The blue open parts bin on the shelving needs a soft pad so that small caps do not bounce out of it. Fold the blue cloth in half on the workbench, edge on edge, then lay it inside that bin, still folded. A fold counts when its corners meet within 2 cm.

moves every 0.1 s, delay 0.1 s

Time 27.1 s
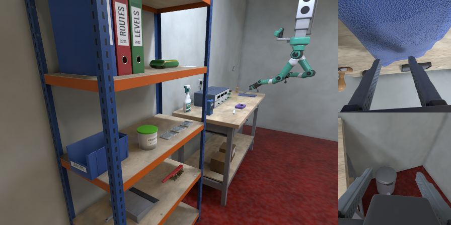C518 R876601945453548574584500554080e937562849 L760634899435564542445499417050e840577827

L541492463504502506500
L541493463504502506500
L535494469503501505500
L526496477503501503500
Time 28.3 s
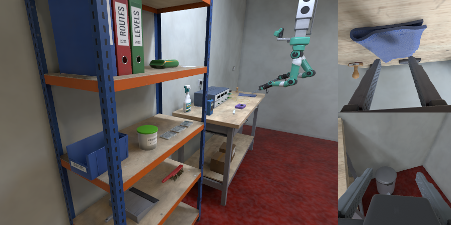C518 R876601945453548574584500554080e937562848 L779631882432556547443499418050e858582807

L490518506498497496500
L490519506498498496500
L492518504498498497500
L496513502
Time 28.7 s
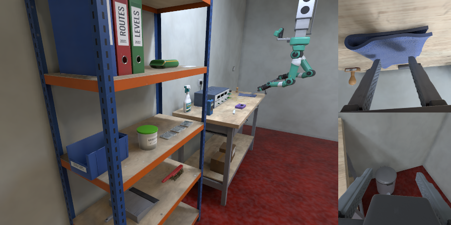C518 R876601945453548574584500554080e937562848 L776636884433559544445500416050e853581812

L498509501
hold
L500502500
hold
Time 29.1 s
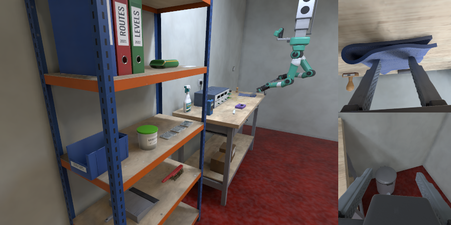C518 R876601945453548574584500554080e937562848 L775639885433560543446499416050e852581813

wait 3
L502501499
L505501497
L510501493
L517501488
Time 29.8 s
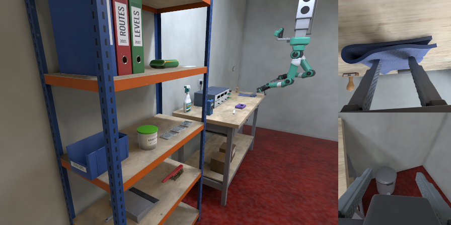C518 R876601945453548574584500554080e937562848 L776639884432560543446499416050e853581812

L524501484
L530501481
L533501478
L535501477
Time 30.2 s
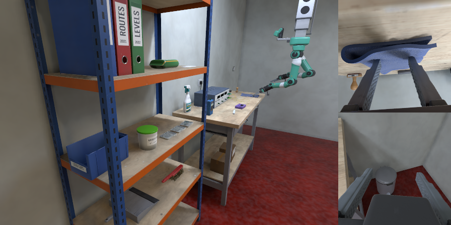C518 R876601945453548574584500554080e937562849 L784639879433560543446499416050e858582806

L533501478
L530501480
L524501483
L518501488
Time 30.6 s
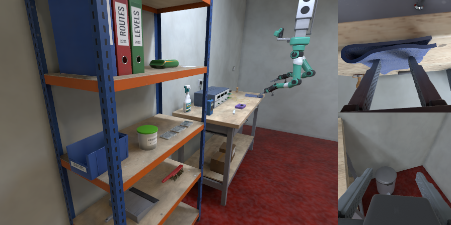C518 R876601945453548574584500554080e937562849 L795639872432560543446499416050e863581796

L512501492
hold
L503501498
hold
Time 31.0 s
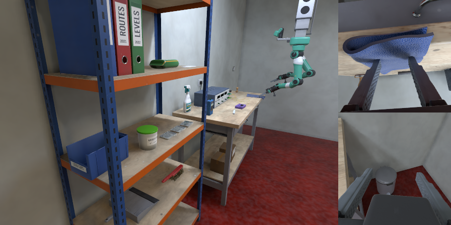C518 R876601945453548574584500554080e937562848 L798639869432560543446499416050e864580791

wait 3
L502495499500501500507
L503488498501501501523
L505477497502501502500
L505470497503500503529
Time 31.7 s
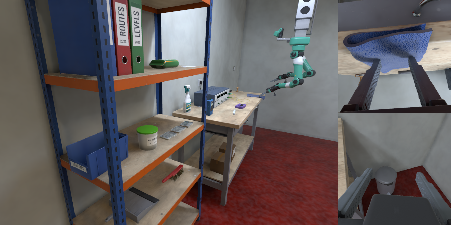C518 R876601945453548574584500554080e937562848 L799637869432559544445500416059e865579789

L505470498503500503500
L504476498502500503500
L502486499
L501493499
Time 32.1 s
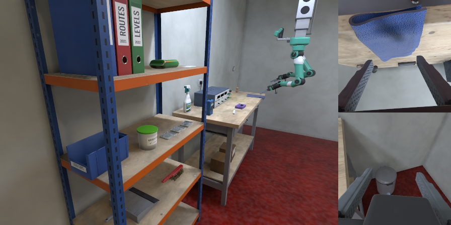C518 R876601945453548574584500554080e937562849 L801627868431556546445500416080e866578785

L500498500
hold
hold
L500500501501501500500
L503501505502502499500
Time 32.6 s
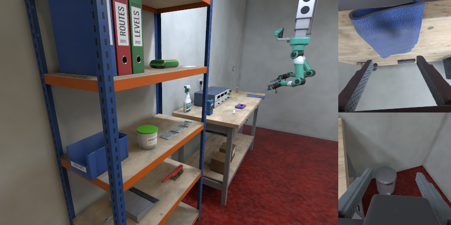C518 R876601945453548574584500554080e937562848 L801626868430555546445500417080e866578785

L507502512504504497500
L512502522506507495500
L518501532510510493500
L523497542514513491500
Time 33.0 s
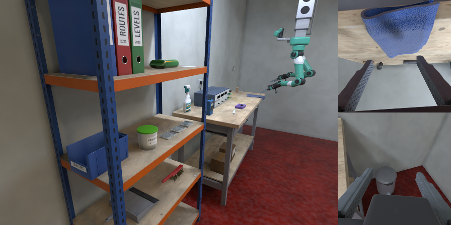C518 R876601945453548574584500554080e937562848 L804627873435555552441506420080e866578785

L527491549519514490500
L528482554523515490500
L527470556528514490500
L522457554533512490500
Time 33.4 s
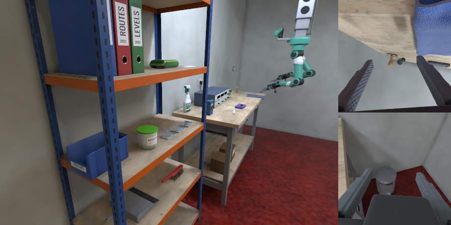C518 R876601945453548574584500554080e937562848 L813622892454545576430534437080e864579790

L513443549538508491500
L500432539541503493500
L484424527544496494500
L467421512545489494500
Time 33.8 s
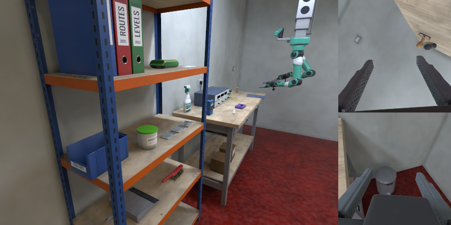C518 R876601945453548574584500554080e937562848 L815600907461508592431564465080e862581796

L450424494544481493500
L436433476542473491500
L427447460539467489500
L424464447535463487500
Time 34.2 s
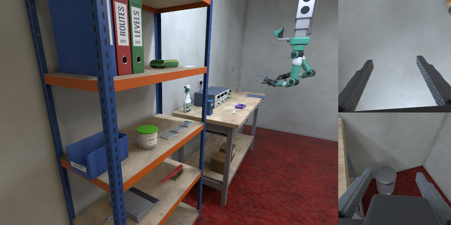C518 R876601945453548574584500554080e937562848 L795576902437470572445582487080e859582803

L427482439531461485500
L434501435526460482500
L445517436521461479500
L458529439516463477500
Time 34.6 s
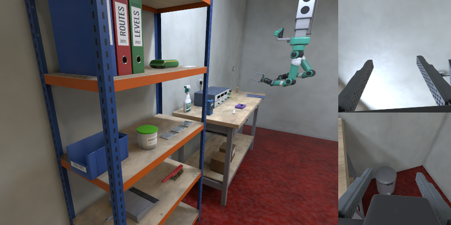C518 R876601945453548574584500554080e937562848 L772573880408468524466594495080e855581812

L471536446512467477500
L482539454509471477500
L491538463506475479500
L497535471504479481500
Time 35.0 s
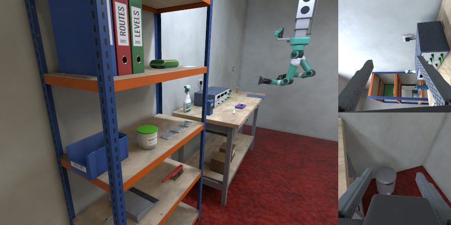C518 R876601945453548574584500554080e937562848 L764586863401493487493600500080e852581819

L501528478503484484500
L503520485502489488500
L502512492501494493500
L501506497
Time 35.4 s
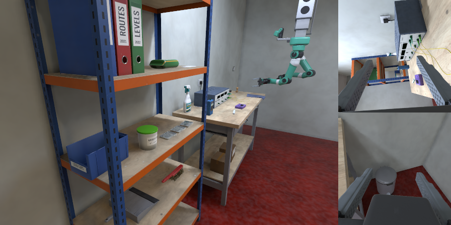C518 R876601945453548574584500554080e937562848 L764594857404509472508600503080e850580822

hold
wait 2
B499500499
B496502493
B489506484
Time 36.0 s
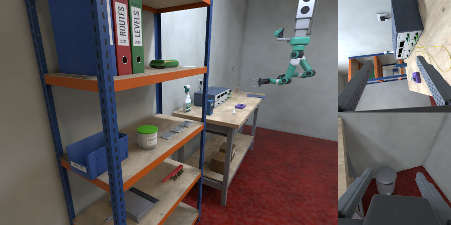C518 R876601945453548574584500554080e937562848 L764594857405510471509600503080e850580822

B482510473
B475513462
B469516453
B464520445
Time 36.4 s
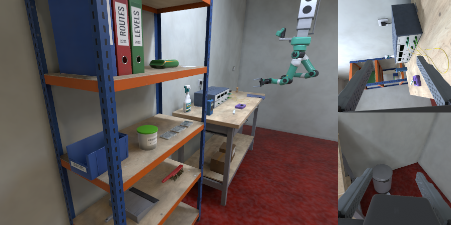C518 R889601937460548578589500546080e943562832 L770594860402510480509600502080e853580816

B459523438
B456525431
B453527426
B450529422
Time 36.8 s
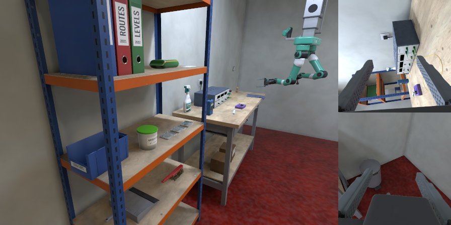C518 R916601916475548584596500528080e947562801 L784594863400510499510600500080e857580803

B449530420
L500500499 B448530420
B449530420
B450529422
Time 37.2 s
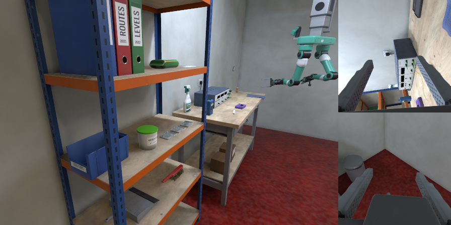C518 R938601888493548587600500507080e947562773 L799594863402509520509600498080e858580792

B452527426
B455525431
B459523436
B464521443
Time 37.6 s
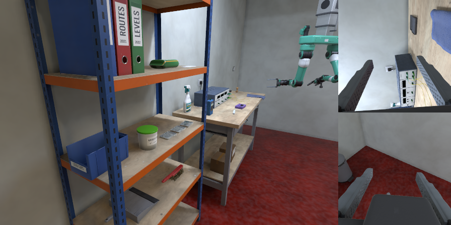C518 R956601853513548587599500485080e939562740 L815594860409510541509600496080e856580777

B469518451
B474514461
B480510471
B487506481
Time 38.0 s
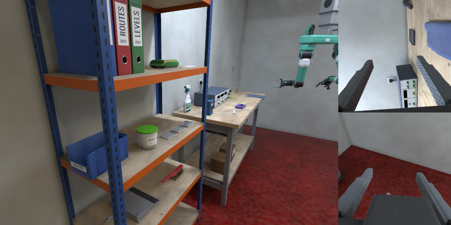C518 R964601826527548583595500469080e927562716 L825594856417510555508600495080e852580767

B495503491
hold
hold
hold
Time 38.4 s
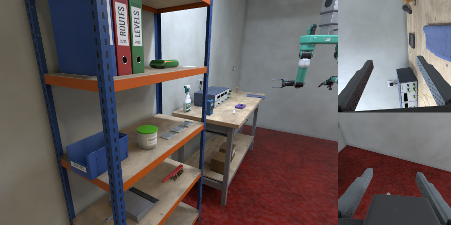C518 R964601822529548583594500467080e926562714 L826594855419509558508600495080e852580766

hold
hold
R500501500 L500501500
R500505500e500505500 L500505500e500505500
R500512500e500513500 L500512500e500513500
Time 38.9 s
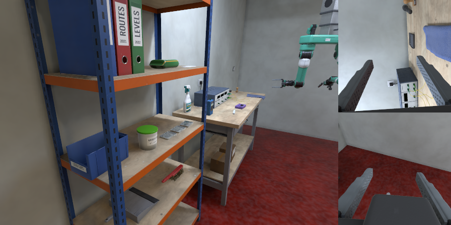C518 R964601822529548583594500467080e926562714 L826595855419510557508600494080e852580766

R500521500e500521500 L500521500e500521500
R500528500e500525500 L500528500e500525500
R500532500e500527501 L500532500e500526501
R500531500e500527500 L500530500e500526501
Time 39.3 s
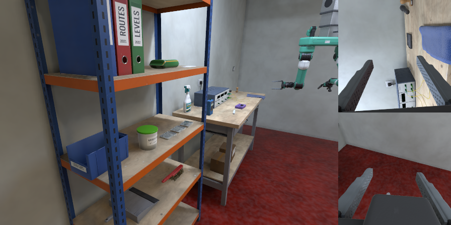C518 R964608822529548583594500467080e926570714 L826602855419510557508600495080e852588766

R500528500e500526500 L500528500e500526500
R500525500e500526500 L500525500e500526500
R500526500e500526500 L500526500e500526500
R500526500e500526500 L500526500e500526500
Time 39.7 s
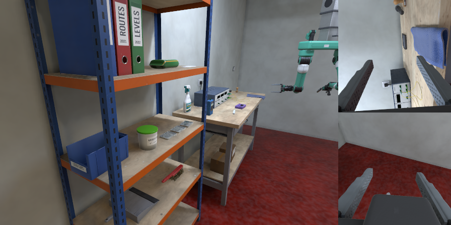C518 R964618822529548583594500467080e926579714 L826612855419509557508600495080e852597766

R500526500e500526500 L500526500e500526500
R500524500e500526500 L500525500e500526500
R500525500e500526500 L500525500e500526500
R500524500e500526500 L500524500e500526500
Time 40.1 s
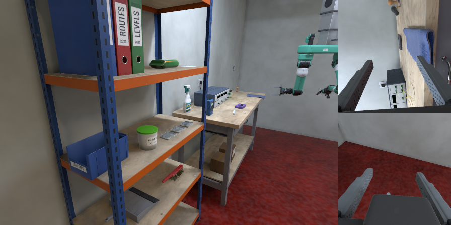C518 R964627822529548583594500467080e926588714 L826621855419509557508600495080e852606766

R500520500e500525499 L500520500e500526499
R500512500e500518499 L500512500e500519499
hold
hold
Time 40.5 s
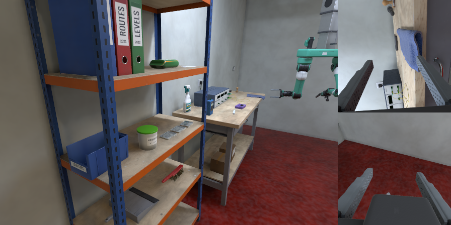C518 R964634822529548583594500467080e926595714 L826627855419510557508600494080e852613766

L500501500
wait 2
L500501500
L497506500
L494514501500499500496
